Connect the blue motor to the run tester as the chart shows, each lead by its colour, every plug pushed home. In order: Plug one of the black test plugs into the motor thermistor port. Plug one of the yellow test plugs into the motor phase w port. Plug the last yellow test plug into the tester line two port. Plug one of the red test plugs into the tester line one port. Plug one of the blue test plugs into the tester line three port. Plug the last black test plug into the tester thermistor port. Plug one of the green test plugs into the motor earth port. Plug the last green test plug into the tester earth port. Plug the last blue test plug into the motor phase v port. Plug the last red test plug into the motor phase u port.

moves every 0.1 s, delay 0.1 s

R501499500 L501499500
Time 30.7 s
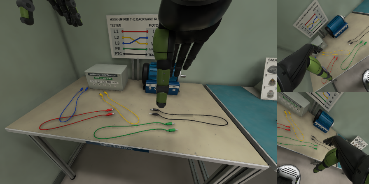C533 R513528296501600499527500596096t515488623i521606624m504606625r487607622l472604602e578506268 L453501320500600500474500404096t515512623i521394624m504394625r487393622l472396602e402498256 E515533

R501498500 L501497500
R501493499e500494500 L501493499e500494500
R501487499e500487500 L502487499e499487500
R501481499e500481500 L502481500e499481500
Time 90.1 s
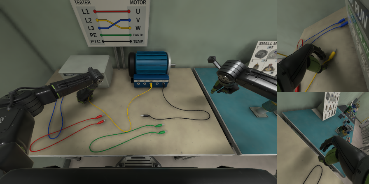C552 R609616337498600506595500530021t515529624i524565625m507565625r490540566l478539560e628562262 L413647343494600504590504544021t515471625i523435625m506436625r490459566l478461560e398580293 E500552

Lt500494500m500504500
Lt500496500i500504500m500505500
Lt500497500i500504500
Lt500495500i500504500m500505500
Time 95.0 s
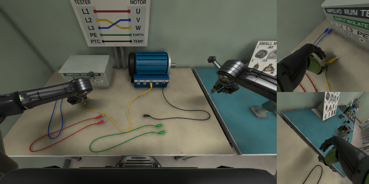C552 R609615337498600505595500530021t515529624i524565625m507565625r490540566l478539560e628562263 L411638336498600506598503481027t515476625i524433625m506434626r490459566l478461560e381571279 E500552

Lt500498499i500502500m500502499
Lt500493498i499504499m500504498r500500499l500500499
Lt500498500i500501500m500501500r500501500l501500500
Lm500499500
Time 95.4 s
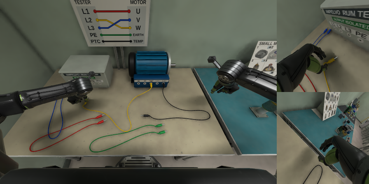C552 R609615337498600505595500530021t515529624i524565625m507565625r490540566l478539560e628562263 L411638336498600506598503481021t515472624i524436625m506436625r490459566l478461560e381571279 E500552

Li501498501m500498501r500500501
L499500500t500501500i500499500
L499507505500498500500
L498514509500495500500e509505510
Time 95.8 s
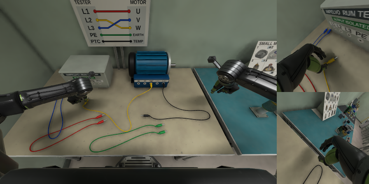C552 R609615337498600506595500530021t515529624i524565625m507565625r490540566l478539560e628562263 L411639337498600506598503482020t515471624i524436625m506435625r490460566l479461560e381571280 E500552

L498515506e508505508
L499512502e505505504
L500509499
L500506499
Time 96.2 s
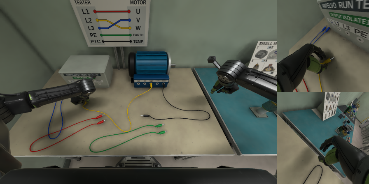C552 R609616337498600505595500530021t515529624i524565625m507565625r490540566l478539560e628562262 L410645339497600506599504486021t515471624i524435625m506435625r490460566l479461560e384574282 E500552

L500504499
L499502499
L499501499
L500501499
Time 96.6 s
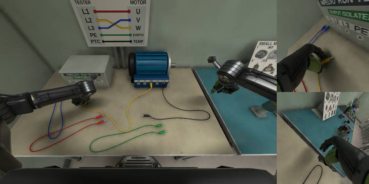C552 R609616337498600505595500530021t515529624i524565625m507565625r490540566l478539560e628562262 L410647339497600506599503486021t515471624i524435625m506435625r490460566l479461560e385575282 E500552

L500500499
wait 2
L500500499t500496500i500504500m500505500
L500501499
Li500505500m500505500
